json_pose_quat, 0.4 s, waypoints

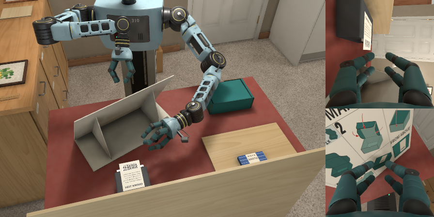R 417 5 208, 62 -2 -79, -3 -100 0, 23, tips 18 -19 132, 19 19 132, -19 19 131, -19 -19 131. L 679 137 134, 60 -79 -14, 8 -11 99, 22, tips 19 20 131, 19 -19 131, -19 -19 131, -19 19 131. Base. Camera 1306 227 975, -69 -4 -72, -5 100 0
{"right": {"position": [0.417, 0.005, 0.208], "rotation": [0.003, 0.945, -0.016, 0.327], "gripper": 0.023, "thumb": [0.018, -0.019, 0.132], "index": [0.019, 0.019, 0.132], "middle": [-0.019, 0.019, 0.131], "ring": [-0.019, -0.019, 0.131]}, "left": {"position": [0.679, 0.137, 0.134], "rotation": [0.622, 0.716, 0.239, 0.209], "gripper": 0.022, "thumb": [0.019, 0.020, 0.131], "index": [0.019, -0.019, 0.131], "middle": [-0.019, -0.019, 0.131], "ring": [-0.019, 0.019, 0.131]}, "base": [0.000, 0.000, 0.000]}

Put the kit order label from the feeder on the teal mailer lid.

{"right": {"thumb": [0.018, -0.020, 0.131], "index": [0.019, 0.020, 0.132], "middle": [-0.019, 0.020, 0.130], "ring": [-0.019, -0.020, 0.131]}, "left": {"position": [0.692, 0.116, 0.081], "rotation": [0.623, 0.717, 0.236, 0.205], "middle": [-0.019, -0.020, 0.131], "ring": [-0.019, 0.020, 0.130]}}
